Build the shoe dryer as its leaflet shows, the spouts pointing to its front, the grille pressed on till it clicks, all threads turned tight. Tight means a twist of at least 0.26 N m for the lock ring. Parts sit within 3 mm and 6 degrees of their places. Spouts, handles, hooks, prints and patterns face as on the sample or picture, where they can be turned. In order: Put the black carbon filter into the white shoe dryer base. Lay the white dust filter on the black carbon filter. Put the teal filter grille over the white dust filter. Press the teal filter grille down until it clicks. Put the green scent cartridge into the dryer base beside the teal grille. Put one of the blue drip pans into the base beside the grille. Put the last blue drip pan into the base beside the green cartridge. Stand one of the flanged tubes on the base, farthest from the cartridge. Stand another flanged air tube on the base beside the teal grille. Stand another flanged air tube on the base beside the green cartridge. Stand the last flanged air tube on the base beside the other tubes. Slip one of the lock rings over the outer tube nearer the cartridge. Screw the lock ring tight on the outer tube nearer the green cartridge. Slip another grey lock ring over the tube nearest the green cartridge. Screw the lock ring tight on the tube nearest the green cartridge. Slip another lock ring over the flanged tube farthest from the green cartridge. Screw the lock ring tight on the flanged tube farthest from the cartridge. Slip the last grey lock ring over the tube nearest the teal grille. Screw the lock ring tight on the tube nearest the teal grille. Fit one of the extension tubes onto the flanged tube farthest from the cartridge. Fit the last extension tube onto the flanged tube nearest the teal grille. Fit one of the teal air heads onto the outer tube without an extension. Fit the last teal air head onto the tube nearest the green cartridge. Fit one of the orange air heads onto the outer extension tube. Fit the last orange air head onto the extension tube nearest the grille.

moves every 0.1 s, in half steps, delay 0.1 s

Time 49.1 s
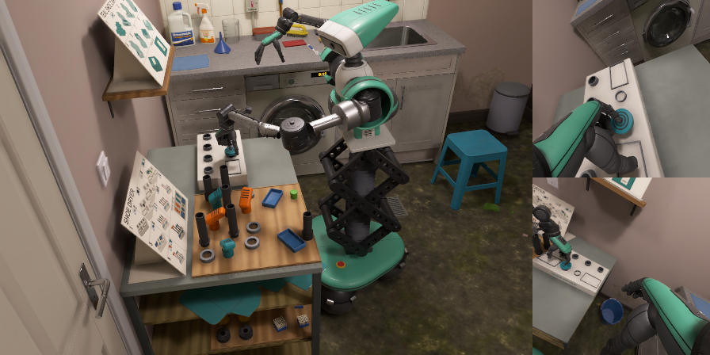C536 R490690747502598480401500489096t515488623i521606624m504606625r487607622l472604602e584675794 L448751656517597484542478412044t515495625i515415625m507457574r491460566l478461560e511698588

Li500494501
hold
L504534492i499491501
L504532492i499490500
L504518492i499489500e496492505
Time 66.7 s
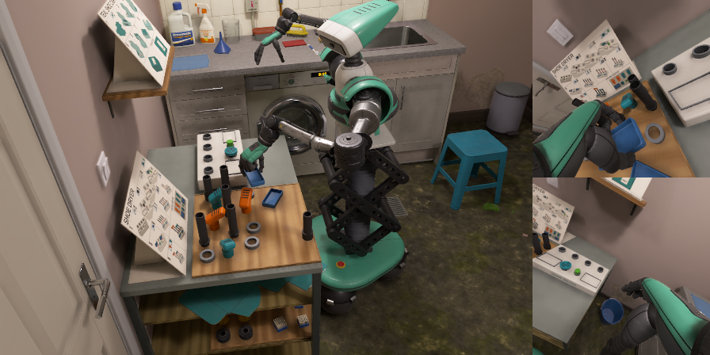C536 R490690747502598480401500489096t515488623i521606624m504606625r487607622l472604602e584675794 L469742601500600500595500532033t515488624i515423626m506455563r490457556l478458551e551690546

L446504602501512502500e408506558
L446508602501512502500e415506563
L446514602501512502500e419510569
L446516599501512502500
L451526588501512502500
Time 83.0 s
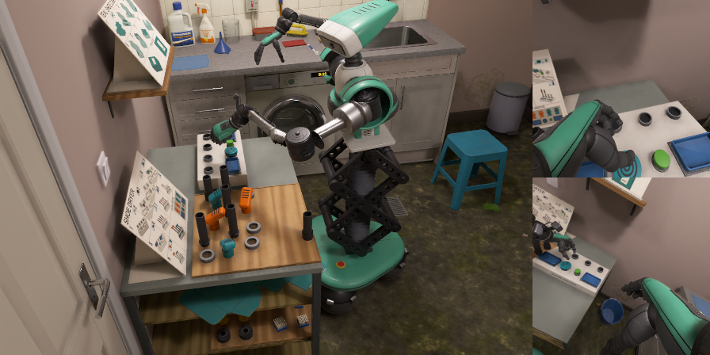C536 R490690747502598480401500489096t515488623i521606624m504606625r487607622l472604602e584675794 L434741661487588546596501527031t515485625i515422625m506457574r490459566l479461560e517702577

L495482385500490500500
L495482385500490500500e544484442
L495482385500490500500e545480447
L495484385500490500500e544480452
L495484385500490500500
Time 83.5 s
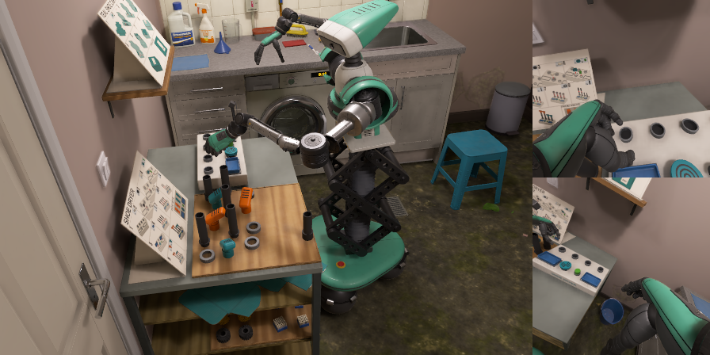C536 R490690747502598480401500489096t515488623i521606624m504606625r487607622l472604602e584675794 L433737631483588544593500536031t515485625i515422625m506457575r490459566l479461560e529699562

L495484385500490500500
L495484385500490500500
L496486384500490500500
L496486384499490498500
L496486384499490498500
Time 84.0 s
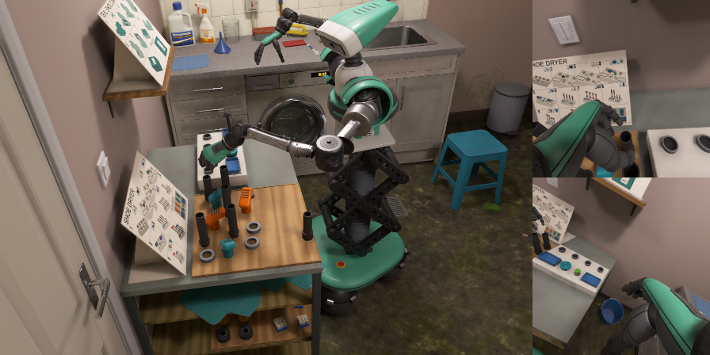C536 R490690747502598480401500489096t515488623i521606624m504606625r487607622l472604602e584675794 L431733602479588543590500544031t515485625i515422625m506457575r490459566l479461560e540696552

L495488385500490500500e525486484
L495490385500490500500e522486486
L495488385498490501500e517490490
L495490385498490501500e512494493
L496492384500488500500
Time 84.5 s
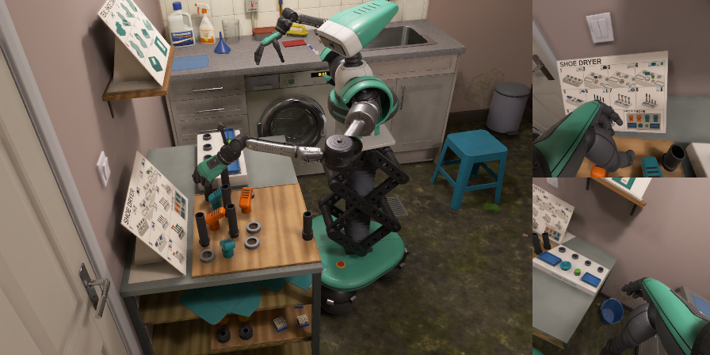C536 R490690747502598480401500489096t515488623i521606624m504606625r487607622l472604602e584675794 L429730572476588540586500551031t515485625i515422625m506457575r490459566l479461560e546693548

L496496384500488500500
L497504388500490500500
L496512396498492501500
L496528424498492501500
L497542455
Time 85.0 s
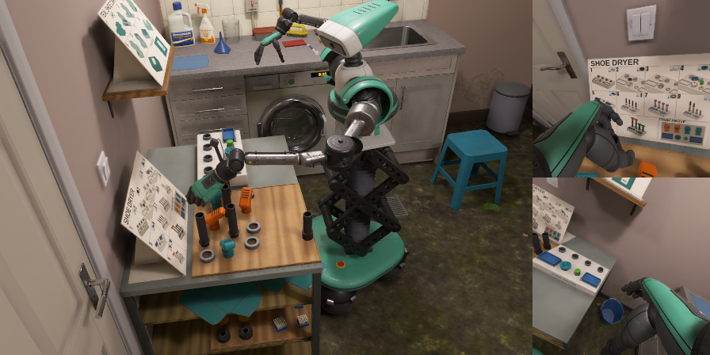C536 R490690747502598480401500489096t515488623i521606624m504606625r487607622l472604602e584675794 L427730543472588539581500559031t515485625i515422625m506457575r490459566l479461560e546693549

L500532483
L501512494
hold
hold
L503518500499498498500
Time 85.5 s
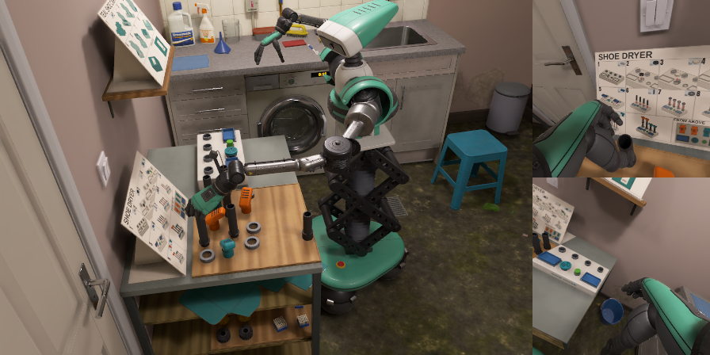C536 R490690747502598480401500489096t515488623i521606624m504606625r487607622l472604602e584675794 L427736537471588538580500560031t515485625i515421625m506457575r490459566l479461560e544695550

L503536500t500497500i500503500
L503542500t500495500i500505500
L502534499t500495500i500505500
L500520500t500495500i500505500
Lt500495500i500505500
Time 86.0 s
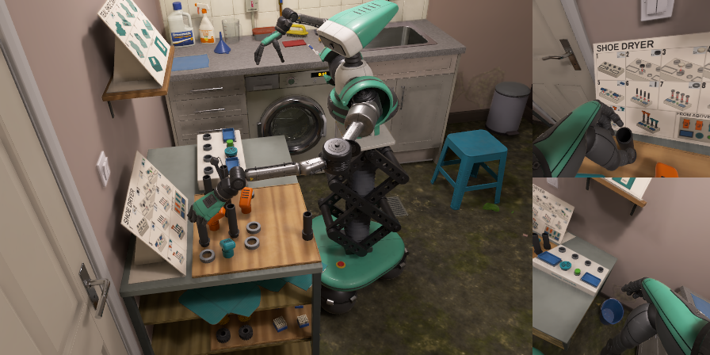C536 R490690746502598480401500489096t515488623i521606624m504606625r487607622l472604602e584675794 L427743537472588537579500561025t515481625i515426625m506457575r490459566l479461560e545698550

Lt500495500i500505500
Lt500495500i500505500
Lt500495500i500505500
Lt500498499i500502499
Lt500494498i500506498m500500498r500500498l500500498
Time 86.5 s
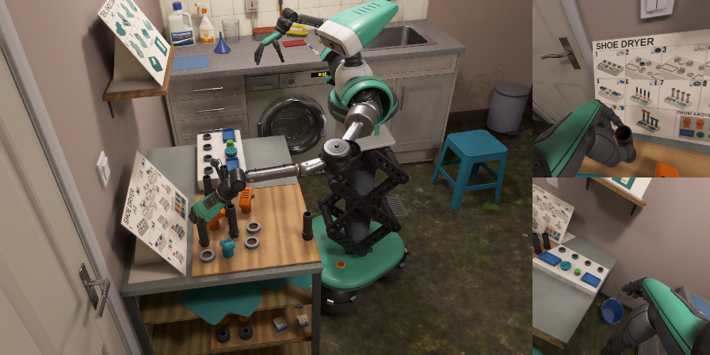C536 R490690747502598480401500489096t515488623i521606624m504606625r487607622l472604602e584675794 L427744537471588537579500561016t515475625i515431626m506457575r490459566l479461560e544698550

Lm500500497r500500497l501500497
Lm500500497r500500497
Lm500500497r500500497l501499497
L501496502m500500497r500500497
L498480504m500500497l500499498
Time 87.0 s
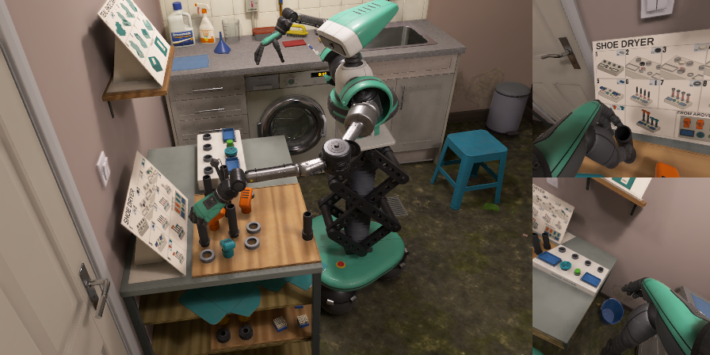C536 R490690747502598480401500489096t515488623i521606624m504606625r487607622l472604602e584675794 L427744537471588537579500561015t515475624i515432625m506456571r490459562l479461556e544698550

L493460510
L472452533500502500500m500500497r500499498l500499499e480478510
L455454560
L446460582500504500500
L447468594
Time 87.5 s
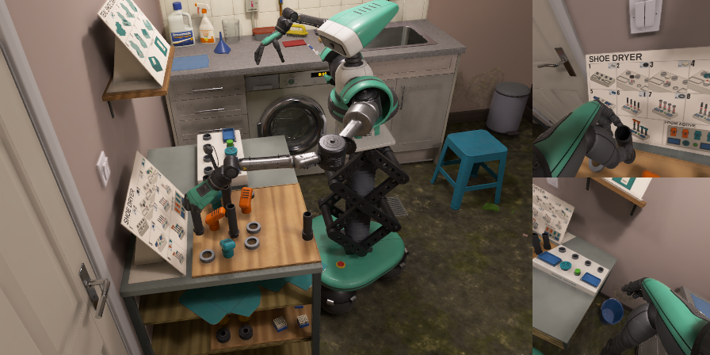C536 R490690746502598480401500489096t515488623i521606624m504606625r487607622l472604602e584675794 L421735546472588537580500560015t515475624i515432625m507456566r490459559l478459554e540695552

L452470600501502502500
L459472602500504500500
L468474605500504500500
L475476608e471488524
L482476610501502502500e474486522
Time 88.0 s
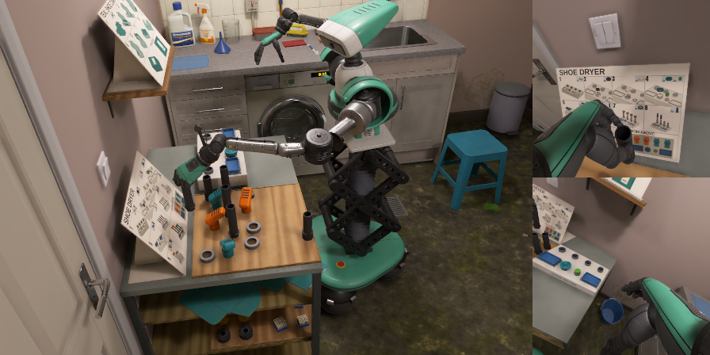C536 R490690747502598480401500489096t515488623i521606624m504606625r487607622l472604602e584675794 L411728572473588538582500558015t515475624i515432625m507456566r490459559l478459554e530693559

L489478610500504500500
L496478612500504500500
L503480612500504500500
L512482613
L518484611500504500500e484490519
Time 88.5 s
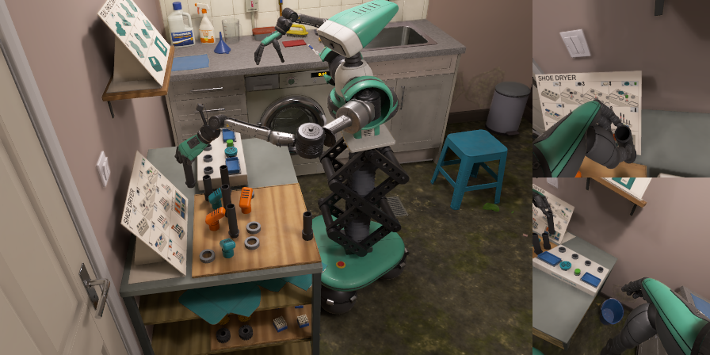C536 R490690747502598480401500489096t515488623i521606624m504606625r487607622l472604602e584675794 L410722600474588539583500556015t515475624i515432625m507456566r490459559l478459554e524691565

L526486610500504500500e486490518
L533488605502504499500e487494517
L540498598502504499500e489500513
L542508584e493500508
L533522558500502500500e496508505
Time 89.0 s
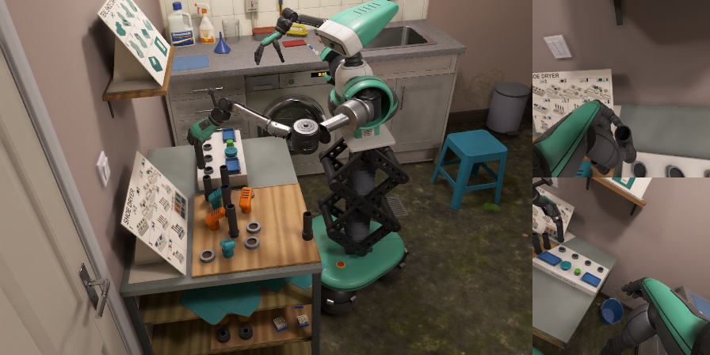C536 R490690747502598480401500489096t515488623i521606624m504606625r487607622l472604602e584675794 L418720627475588540584500553015t515475624i515432625m507456566r490459559l478459554e520690570

L520530530500502500500
L508524511
hold
L500500500
hold
